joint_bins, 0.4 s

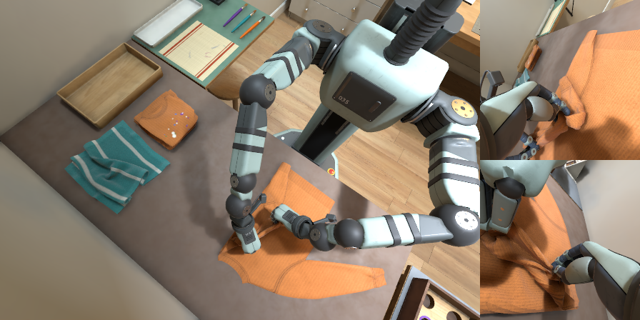R joints 102 6 41 58 10 -27 -71, 631 -8 814, 1 -1 -100, 47 88 0, 0, tips 13 42 101, 18 48 106, 4 44 103, -11 41 102. L joints 95 26 73 82 43 -27 -124, 509 28 824, 7 -2 -100, 17 99 -1, 0, tips 10 -56 94, 17 -33 100, 2 -39 102, -10 -39 102. Torso joints 665. Base. Camera 711 -55 1616, -33 -18 -93, -61 79 7

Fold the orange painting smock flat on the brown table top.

138 137 126 137 128 124 127 0 128 128 128 128 128 128 128 128 128 128 128 128 135 117 142 125 141 128 137 0 128 128 128 128 128 128 128 128 128 128 129 128 129 128 128 128
